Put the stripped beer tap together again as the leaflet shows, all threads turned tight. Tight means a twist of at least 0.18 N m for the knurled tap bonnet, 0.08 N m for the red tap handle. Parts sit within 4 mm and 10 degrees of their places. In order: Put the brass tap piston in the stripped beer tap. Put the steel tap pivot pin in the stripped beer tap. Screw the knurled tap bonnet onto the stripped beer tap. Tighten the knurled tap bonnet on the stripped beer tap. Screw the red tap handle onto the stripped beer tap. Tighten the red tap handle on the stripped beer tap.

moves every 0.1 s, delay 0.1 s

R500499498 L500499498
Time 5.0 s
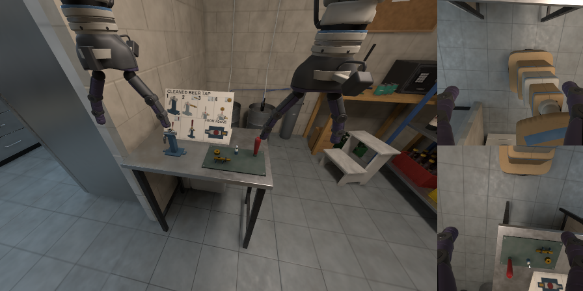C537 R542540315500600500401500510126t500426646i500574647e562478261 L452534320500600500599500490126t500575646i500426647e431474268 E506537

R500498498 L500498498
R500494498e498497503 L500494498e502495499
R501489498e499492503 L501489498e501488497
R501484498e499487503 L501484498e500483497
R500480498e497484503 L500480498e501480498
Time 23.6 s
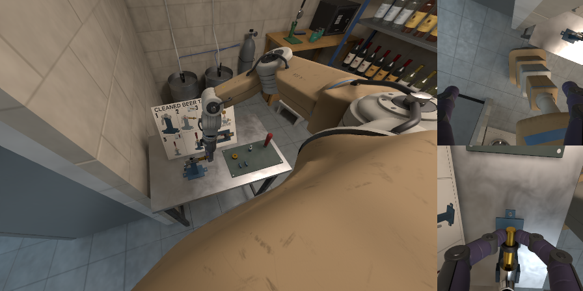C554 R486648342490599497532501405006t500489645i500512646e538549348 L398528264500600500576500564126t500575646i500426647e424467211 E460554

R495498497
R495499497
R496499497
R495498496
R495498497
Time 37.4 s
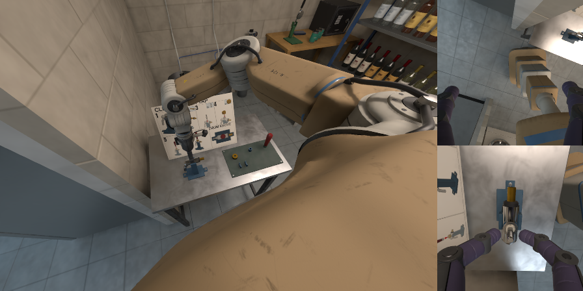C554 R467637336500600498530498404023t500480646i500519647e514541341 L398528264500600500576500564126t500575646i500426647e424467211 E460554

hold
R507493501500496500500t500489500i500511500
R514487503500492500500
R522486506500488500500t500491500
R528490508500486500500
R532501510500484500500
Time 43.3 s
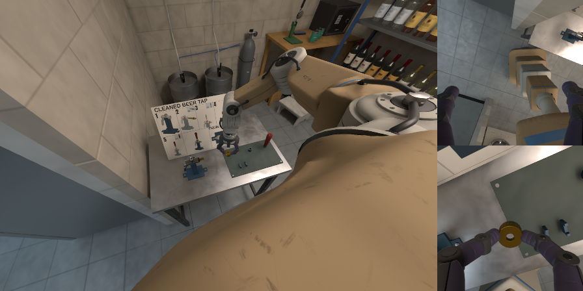C554 R509657353500600500600500490022t500480645i500519646e548549349 L398528264500600500576500564126t500575646i500426647e423467211 E460554

R465464483499482500500
R465464483500483499500
R466465484500484499500e467476495
R464465484500483500500e467476493
R461470482500482500500
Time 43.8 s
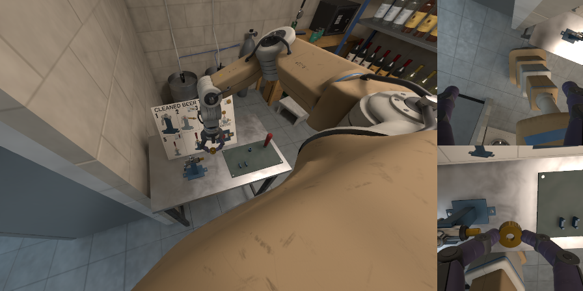C554 R490638345500600500597500523022t500480645i500519646e534537349 L398528264500600500576500564126t500575646i500426647e424467211 E460554

R460478481499483500500
R460487482500484500500
R465497484500487500500
R480506490500493500500
R494512496
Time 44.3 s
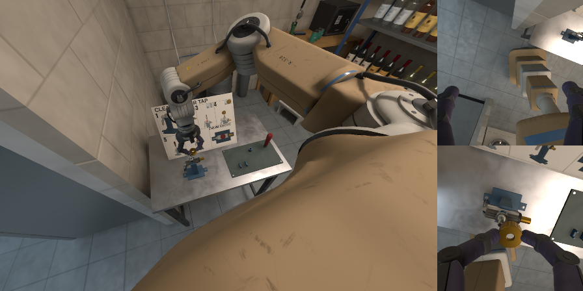C554 R469629337501600500586499551022t500480645i500519646e515532342 L398528264500600500576500564126t500575646i500426647e424467211 E460554

R500509499
hold
hold
hold
R501499499
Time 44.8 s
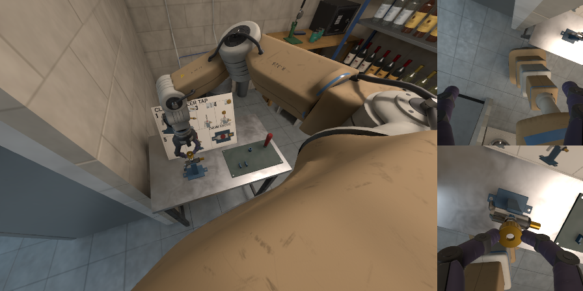C554 R467633336500600500585500553022t500480645i500519646e513534340 L398528264500600500576500564126t500575646i500426647e424467211 E460554

hold
R502499499
R502499499
R502499499
hold
R501499499500499500500
hold
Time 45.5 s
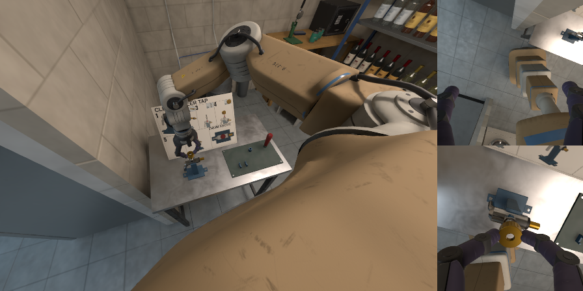C554 R467633336500600500585500553022t500480645i500519646e513534341 L398528264500600500576500564126t500575646i500426647e424467211 E460554

R501499499499500500500
R500501499498500500500
R500503498498500500500
R501504498498500500500
R501503499
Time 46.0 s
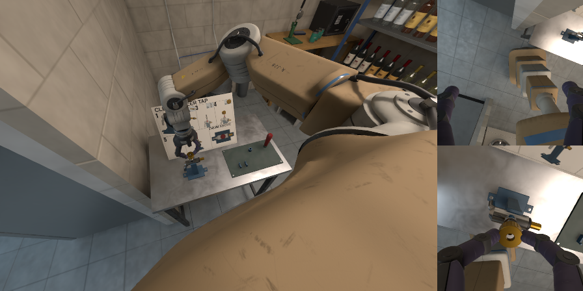C554 R467634336501600498585501553022t500480645i500519646e513535340 L398528264500600500576500564126t500575646i500426647e424467211 E460554

R501503499
R501504499
R501504499
R501503499
R500503499
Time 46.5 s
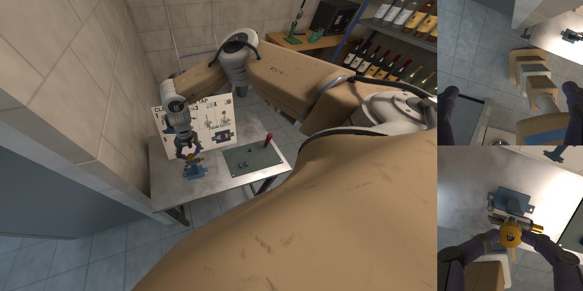C554 R467637336501600496585501553022t500480645i500519646e513537340 L398528264500600500576500564126t500575646i500426647e424467211 E460554

R500503499
R501504499
R501504498
R501504498
R501503499
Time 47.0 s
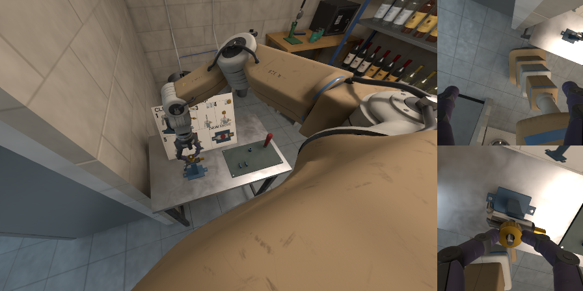C554 R467640336501600496585501553022t500480645i500519646e512539340 L398528264500600500576500564126t500575646i500426647e424467211 E460554

R501498499
hold
hold
hold
hold
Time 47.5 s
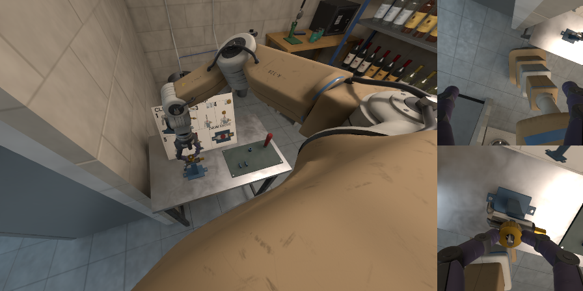C554 R467639336501600497585501553022t500480645i500519646e512539340 L398528265500600500576500564126t500575646i500426647e424467211 E460554

hold
R501497499
R501495499
R501495499
hold
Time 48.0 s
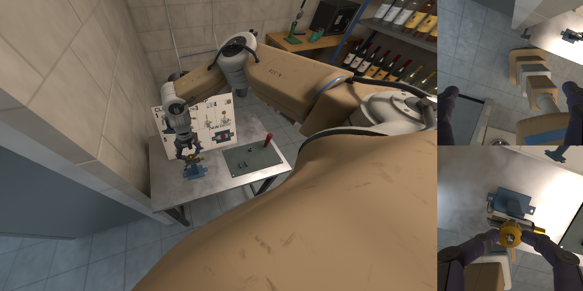C554 R467639336501600497585501553022t500480645i500519646e512539340 L398528264500600500576500564126t500575646i500426647e424467211 E460554

hold
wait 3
R501500499
R501502498
R501504498
R502504499
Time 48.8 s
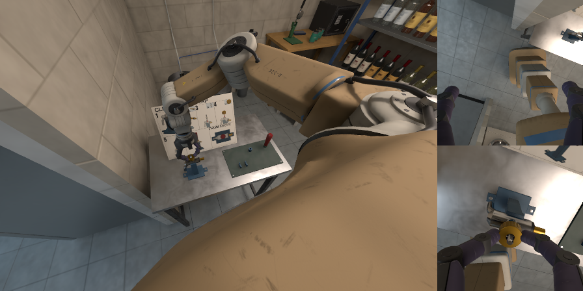C554 R467639336501600496585501553022t500480645i500519646e512539340 L398528264500600500576500564126t500575646i500426647e424467211 E460554

hold
R501498499
hold
hold
hold
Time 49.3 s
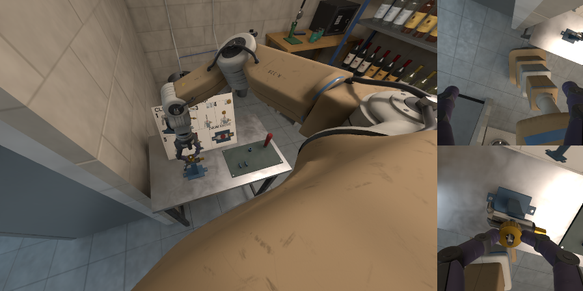C554 R467639336501600497585501553022t500480645i500519645e512539340 L398528265500600500576500564126t500575646i500426647e424467211 E460554

hold
hold
R502497499
R502495499
R501495499
